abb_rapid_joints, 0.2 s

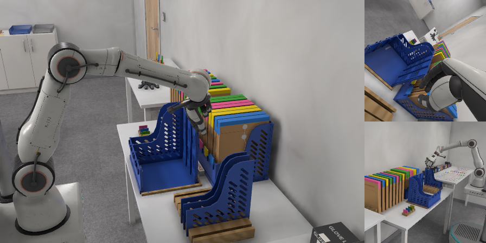R joints -4 17 94 30 65 -134, 672 182 339, 36 4 -93, 0 100 4, 15, tips 21 48 177, 34 84 178, 9 85 178, -14 57 94, -30 55 84. Torso joints 538. Base. Camera 229 -1006 958, 26 87 -42, 96 -29 0
MoveAbsJ [-4.1,16.9,94.0,30.2,64.6,-133.7], vmax, fine, tool0;
g_MoveTo 15.3;
Set_thumb [21.4,48.1,176.7];
Set_index [34.0,84.4,178.2];
Set_middle [8.8,85.1,178.0];
Set_ring [-14.3,57.4,93.6];
Set_little [-30.1,55.3,84.4];
Set_torso [537.7];
Set_base [0.0,0.0,0.0];

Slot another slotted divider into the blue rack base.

MoveAbsJ [1.0,18.1,92.4,28.6,68.5,-138.4], vmax, fine, tool0;
Set_thumb [21.5,48.2,176.7];
Set_middle [8.8,85.2,178.0];
Set_ring [-14.5,57.8,93.8];
Set_little [-29.5,55.4,84.6];
Set_base [0.0,-0.1,0.0];
